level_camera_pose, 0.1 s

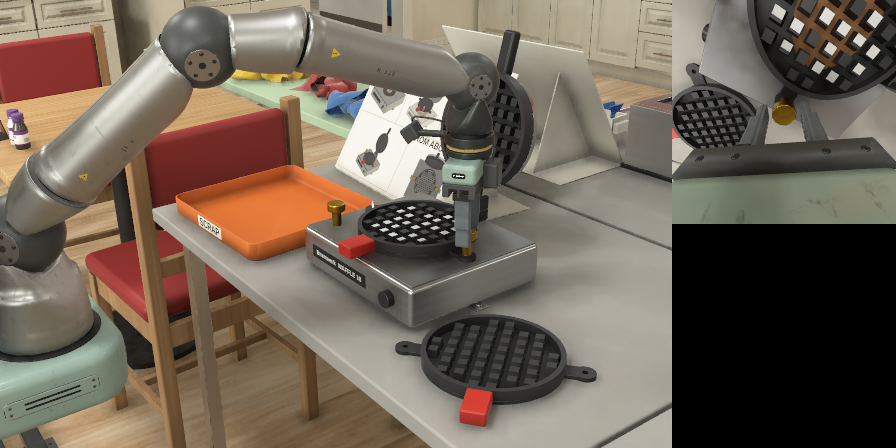R 170 494 1099, 0 100 0, 38 0 93, 39. Camera 607, -2 40 92, 100 4 0
R543623525500600500538500593039

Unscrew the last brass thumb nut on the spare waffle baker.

R543623525500600500565500576039
